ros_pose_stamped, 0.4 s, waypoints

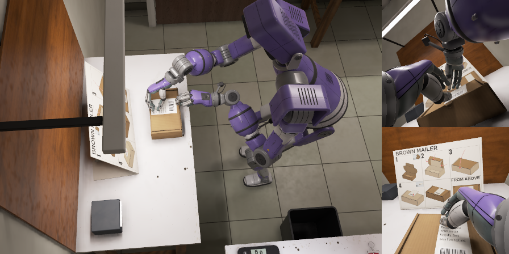R 598 12 94, 11 64 -76, 99 -15 2, 8, tips 15 35 125, 21 58 125, 4 58 126, -13 58 121. L 489 -5 98, 82 1 -58, -57 -6 -82, 16, tips 15 -31 124, 24 -62 125, 6 -61 125, -10 -40 66. Base. Camera 554 836 1614, -6 -43 -90, -100 8 3
right_pose: {position: {x: 0.5983, y: 0.0124, z: 0.0937}, orientation: {x: -0.709, y: -0.616, z: -0.266, w: 0.218}}
right_gripper: {position: 0.0081}
right_thumb: {thumb_x: 0.0148, thumb_y: 0.0351, thumb_z: 0.1246}
right_index: {index_x: 0.0213, index_y: 0.0579, index_z: 0.1253}
right_middle: {middle_x: 0.0040, middle_y: 0.0584, middle_z: 0.1256}
right_ring: {ring_x: -0.0126, ring_y: 0.0579, ring_z: 0.1214}
left_pose: {position: {x: 0.4893, y: -0.0052, z: 0.0982}, orientation: {x: -0.648, y: 0.607, z: -0.331, w: 0.320}}
left_gripper: {position: 0.0159}
left_thumb: {thumb_x: 0.0150, thumb_y: -0.0310, thumb_z: 0.1243}
left_index: {index_x: 0.0241, index_y: -0.0624, index_z: 0.1254}
left_middle: {middle_x: 0.0064, middle_y: -0.0615, middle_z: 0.1248}
left_ring: {ring_x: -0.0099, ring_y: -0.0403, ring_z: 0.0656}
base: {forward: 0.0000, left: 0.0000, turn_left: 0.000}

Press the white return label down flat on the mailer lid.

right_pose: {position: {x: 0.5970, y: 0.0121, z: 0.0856}, orientation: {x: -0.712, y: -0.613, z: -0.260, w: 0.223}}
right_gripper: {position: 0.0083}
right_thumb: {thumb_x: 0.0146, thumb_y: 0.0349, thumb_z: 0.1246}
right_index: {index_x: 0.0212, index_y: 0.0583, index_z: 0.1259}
right_middle: {middle_x: 0.0040, middle_y: 0.0583, middle_z: 0.1258}
right_ring: {ring_x: -0.0140, ring_y: 0.0634, ring_z: 0.1240}
left_pose: {position: {x: 0.5097, y: 0.0435, z: 0.0966}, orientation: {x: -0.640, y: 0.616, z: -0.321, w: 0.329}}
left_gripper: {position: 0.0162}
left_thumb: {thumb_x: 0.0148, thumb_y: -0.0311, thumb_z: 0.1241}
left_index: {index_x: 0.0241, index_y: -0.0625, index_z: 0.1254}
left_middle: {middle_x: 0.0064, middle_y: -0.0616, middle_z: 0.1248}
left_ring: {ring_x: -0.0099, ring_y: -0.0404, ring_z: 0.0654}
